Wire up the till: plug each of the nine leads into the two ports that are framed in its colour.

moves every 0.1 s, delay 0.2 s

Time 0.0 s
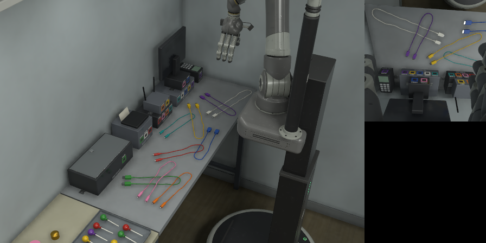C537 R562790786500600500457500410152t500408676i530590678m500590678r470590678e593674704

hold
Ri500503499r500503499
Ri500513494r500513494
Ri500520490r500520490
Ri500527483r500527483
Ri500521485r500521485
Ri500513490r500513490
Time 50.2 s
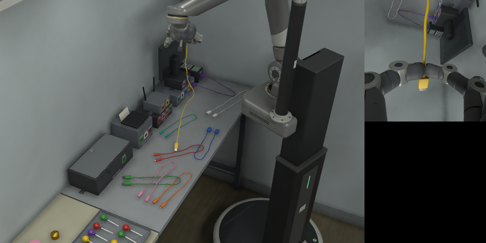C537 R508756740514575565402500521000t500487658i530595676m500508661r470595676e590670706

R518538543494484501500
R518539544494483501500
R518541543494482501500
R517543541495482500500
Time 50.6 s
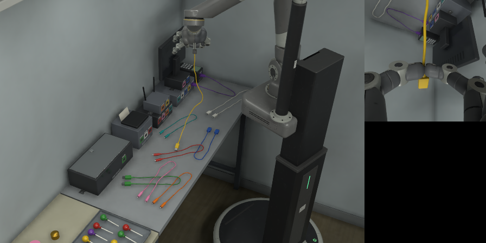C537 R516773760501580560400501501000t500487658i530595676m500508661r470595676e599667701

R516546539495481499500
R514549536495481499500
R513551534495480499500e500514554
R513552532495480498500
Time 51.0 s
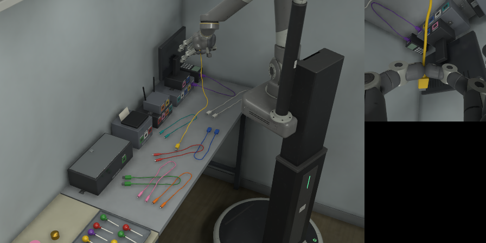C537 R524792777487585551403500475000t500487658i530595676m500508661r470595676e600668709

R513553533495480497500
R511553532496480497500
R510551530496481498500
R509548528495483498500
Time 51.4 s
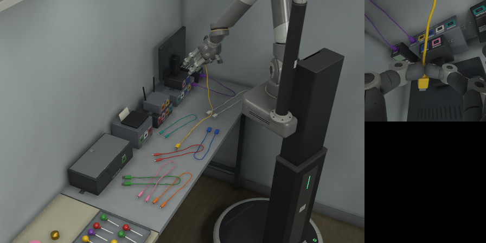C537 R529815791477589538414500448000t500487658i530595676m500508661r470595676e600676734

R507544525494484498500
R505540522494486498500
R504538519494487498500
R502538517494487498500
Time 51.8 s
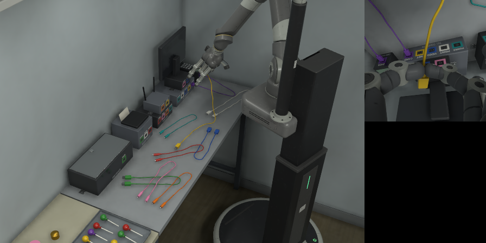C537 R533836802471593524431497428000t500487658i530595676m500508661r470595676e606693759

R501538517493487498500
R500539517493487498500
R497541517494488498500e508558525
R494539515495490498500e499552519
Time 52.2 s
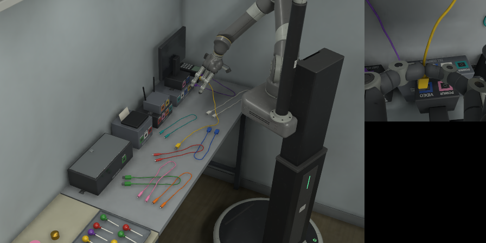C537 R534853810471596508446491416000t500487658i530595676m500508661r470595676e618717777

R492533511497493498500e491540513
R492523508
R494514505500499500500
R496507502
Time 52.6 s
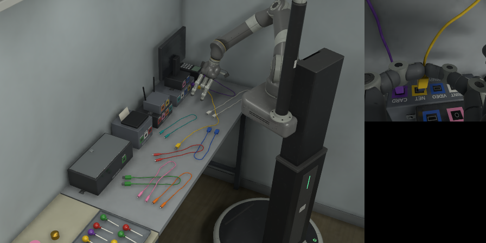C537 R532870816474596496459485410000t500487658i530595676m500508661r470595676e619740786

hold
R500500500501500500500
hold
R499500499
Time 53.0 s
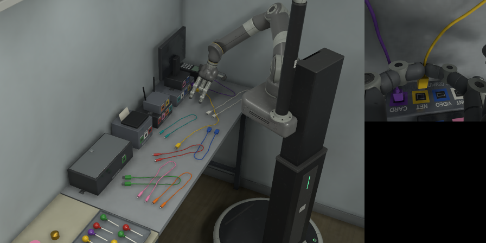C537 R530874817474596495460485410000t500487658i530595676m500508661r470595676e616744787

hold
R499499500
R498499502499499500500
R496499504498499499500
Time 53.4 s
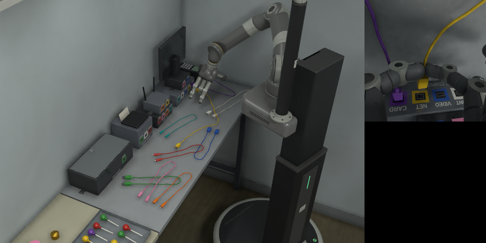C537 R530874817474597496460485410000t500487658i530595676m500508661r470595676e616744787

R493499505497498498500
R491499505497498498500
R492499505497498499500
R493499504497498499500
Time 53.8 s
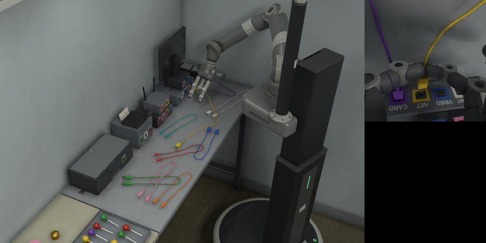C537 R528874819476597493461483409000t500487658i530595676m500508661r470595676e614746787

R494499503
R494499503
R495500502
R496500502
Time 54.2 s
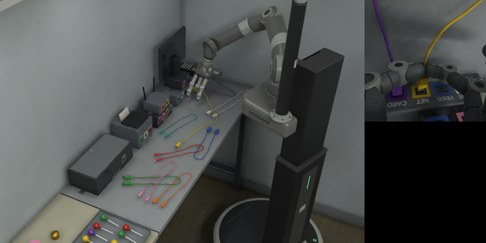C537 R525873820477597488463480409000t500487658i530595676m500508661r470595676e610749788

R497500502
R498500501
Rt500504498i500503499m500494496r500504499
R498500500i500507497r500508497
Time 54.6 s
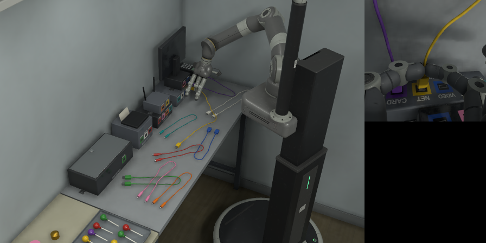C537 R524873821478597488463480409000t500487658i530595676m500508661r470595676e609750788

Ri500509496r500509496
Ri500508496r500507496
R498500501i500505497
R498500501499500501500
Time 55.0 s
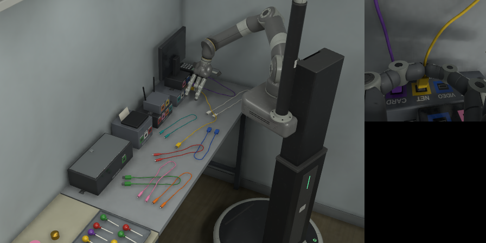C537 R524873821478597488463480409000t500487658i530601673m500508661r470602673e609750788

R498501501496500501500
R497501501494500501500i500498501r500498501
R496501502495500502500i500497502r500497502
R496501502498501501500t500503498m500494497
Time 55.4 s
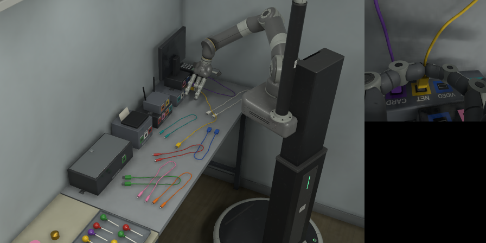C537 R523874821477596486463478410000t500487658i530606671m500508661r470606671e609751788

R495500501503501498500
R494500501508500496500
R495499501510500495500i500501499r500501499
R496499501511500495500i500502498r500502498
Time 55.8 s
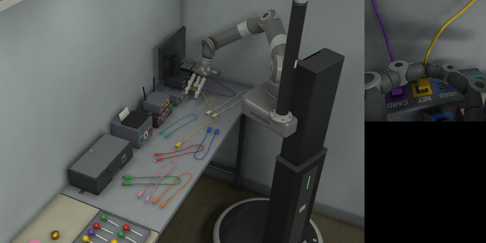C537 R523874821477596484462476411000t500487658i530603672m500508661r470603672e608753788

R496499501510500496500i500503498r500503498
R494498501508500496500
R492498502505500498500i500502499m500495497r500502499
R490498503
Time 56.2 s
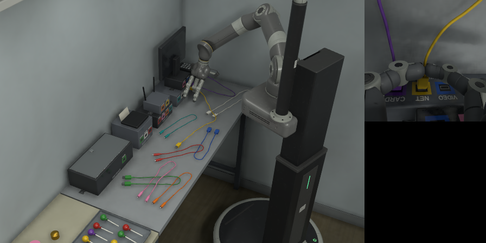C537 R522874821484599498460492409000t500487658i530605671m500508661r470605671e602744787

R490498504501500500500
R490499503t500503499
Ri500501499r500501499
hold
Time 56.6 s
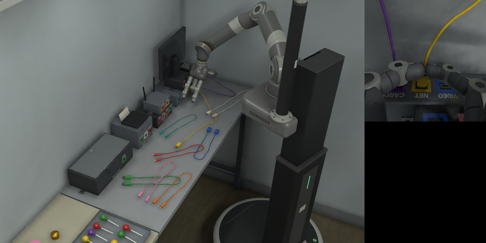C537 R521874822486599502459496409000t500486659i530606670m500508660r470606670e598742786

hold
R495499502
R496500502500499501500
R496501501498499501500
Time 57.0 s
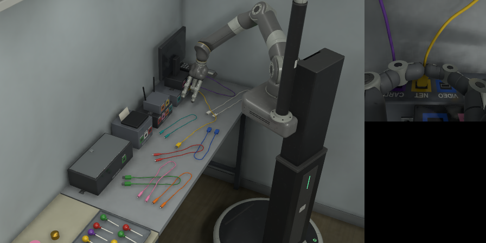C537 R521874822486599502459496409000t500486659i530607669m500508660r470607669e598742786

R496500501498499501500
R496500502502499499500
R495499502505499498500
R493498502
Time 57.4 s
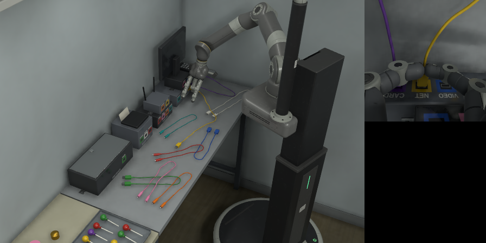C537 R521874822485599501459495409000t500486659i530607669m500508660r470607669e599743786

R491498503
R489499504499499501500
R488500504
R488499503499499501500
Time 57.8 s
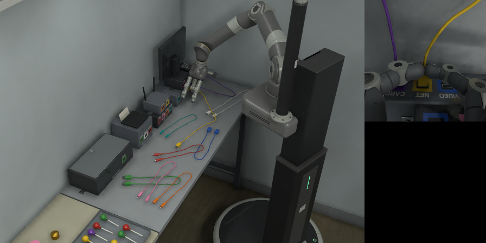C537 R521874823487599504459498409000t500486659i530607669m500508660r470607669e596741785

R491499501
hold
hold
R491499501
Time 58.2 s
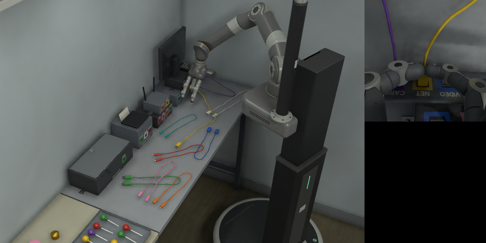C537 R520874823487599503459497409000t500486659i530607669m500508661r470607669e596743786

hold
R493500500
R496500500
R498500500
R499500499i500501500r500501500e503503501
R500500500t500502498i500505497m500498498r500505497
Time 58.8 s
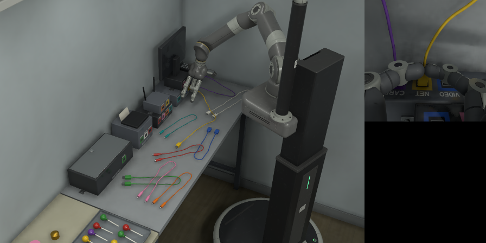C537 R520874823486599503460497409000t500486659i530607669m500508661r470607669e597743786

Rt500498499i500511493m500503499r500511493
Rt500496499i500514490m500507500r500514490
Ri500512491m500507500r500512490
Rt500496500
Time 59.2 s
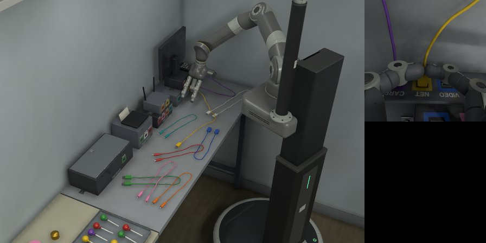C537 R520874823486599502460497408001t500486658i530616664m500510660r470616665e598743786

Rm500502500
Rt500498500i500502498r500503497
Rr500503497
Rt500501500r500503497
Rr500503497
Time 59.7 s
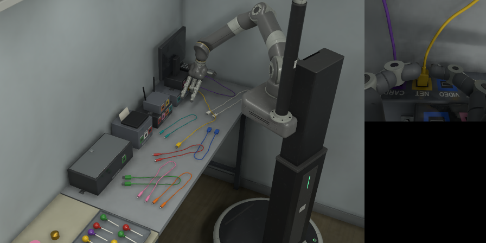C537 R520874823486599503460497408011t500481658i530623659m500516660r470619662e598743786

Rr500503497
Ri500503497r500503497
Rr500503497
hold
Rr500505496
Rr500506495
R499500499
R500497499r500505496
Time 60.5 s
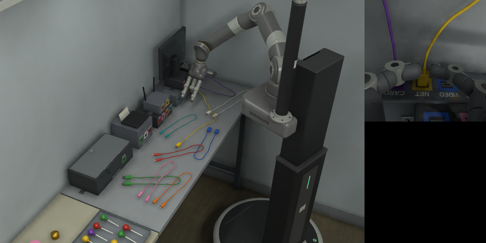C537 R520874823486599503460497408010t500482658i530622659m500516660r470616665e598743786

R502493498r500505496
R505487495500501500500r500505496
R508483490500504500500t500496500m500504500r500504496
R512482478500509500500t500493500m500507500
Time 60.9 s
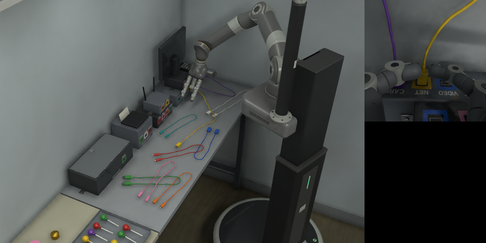C537 R520872822486599503460497408010t500482658i530622659m500516660r470621661e598742786

R514484466499515500500r500503497
R515490455499520500500r500503497e486454480
R514496448499524500500e464448470
R512498449499524500500e455453464
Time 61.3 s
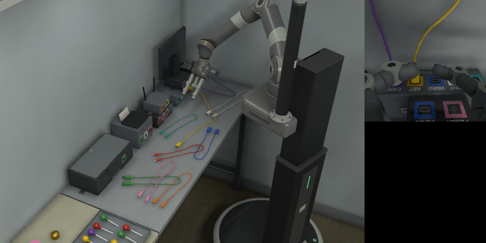C537 R525865813486599504448497415021t500477658i530622659m500521660r470621660e601729782

R511499453499523500500r500503497e457464465
R511500457499521500500e460473465
R509501463500518500500e462480467
R507500467500516500500r500503497e464485467
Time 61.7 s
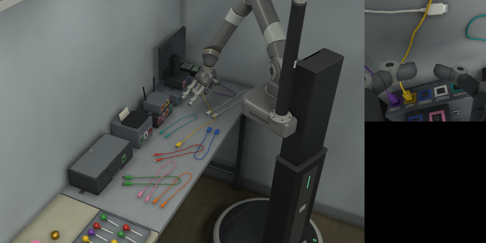C537 R530864792488599508422496438024t500476657i530622659m500522660r470620661e583709768

R507500469499515500500e464488465
R507501470499514500500r500503497
R506501469500514500500r500506494
R506500469500514499500
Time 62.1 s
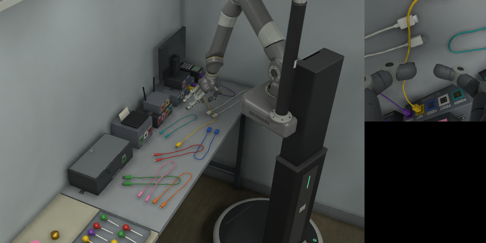C537 R534864777489599511409494460024t500475658i530622659m500522660r470618663e567702752

R506499470500515499500
R508500470500515500500e480498468
R509501464500517500500e479499464
R511501456500521500500e477499456
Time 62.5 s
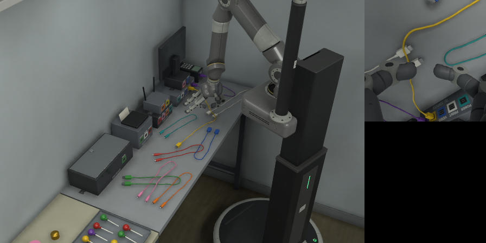C537 R536864763492599513402494481024t500475658i530622659m500522660r470619662e552699735

R511502451500523501500e478501453
R511506451500523501500e479506455
R510509458500520500500
R507509471500514499500
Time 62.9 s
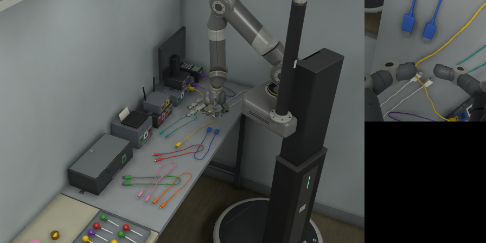C537 R541864745495599515401493512024t500475658i530622659m500522660r470619662e543699717

R505507483500508500500
R502503493499504500500
R501501498499501500500
hold
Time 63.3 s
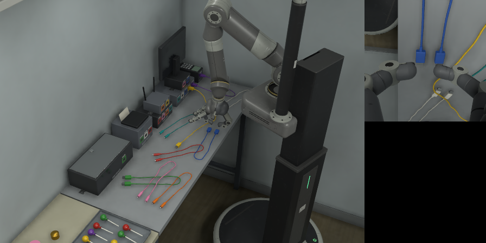C537 R544868731498599516406493534024t500475658i530622659m500522660r470619662e536703704

hold
R499505499t500505500i500502498m500495500
R499511499
R500518498m500495500
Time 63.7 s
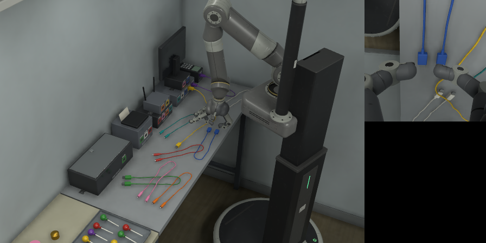C537 R544868731498599516407493535024t500475658i530622659m500522660r470619662e536703705

R500522498500501500500t500503500m500497500
R500521498t500500499i500502498m500497499r500505495
R500518499t500501500i500503497m500499500r500506495
R500514500m500498499
